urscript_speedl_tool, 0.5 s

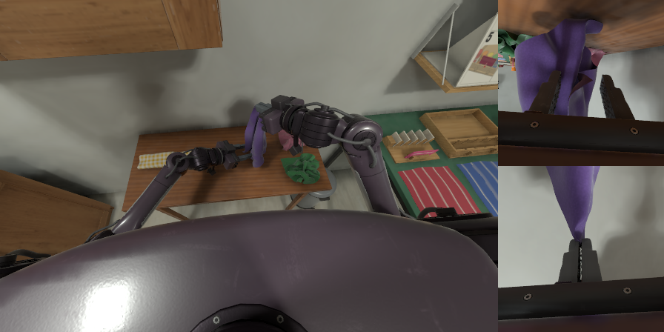R 35 363 380, -53 43 74, -81 0 -58, 2. L -13 608 380, 78 44 45, -50 0 87, 46. Base. Head -6 63. Camera 1455, 0 89 45, 100 0 0

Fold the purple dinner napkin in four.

speedl(in_tool([0.000, 0.000, 0.000, 0.00, 0.00, 0.00]), a=5) # right
rq_move(247) # right
speedl(in_tool([0.000, 0.000, 0.000, 0.00, 0.00, 0.00]), a=5) # left
rq_move(161) # left
set_base([0.000, 0.000, 0.000])
set_head([0.00, 0.00])
